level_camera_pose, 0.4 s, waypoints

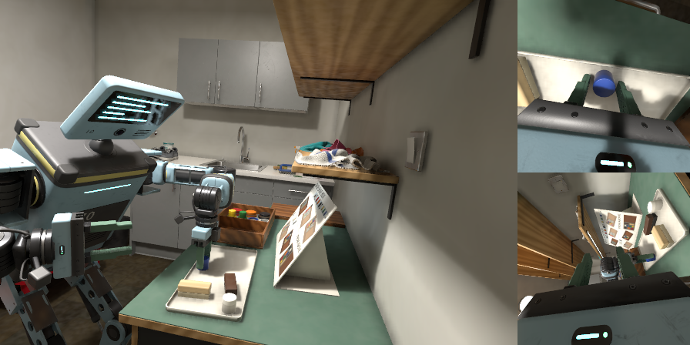R -256 247 558, 87 -1 50, 1 100 0, 44. L -139 429 848, -1 100 0, 18 0 98, 48. Base. Camera 1259, 1 15 99, 100 -9 0
R436562389587499550501600500044 L465607462499600500518500598048 B500500500

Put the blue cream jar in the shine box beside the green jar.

R436562390 L465607462499600500518500598008
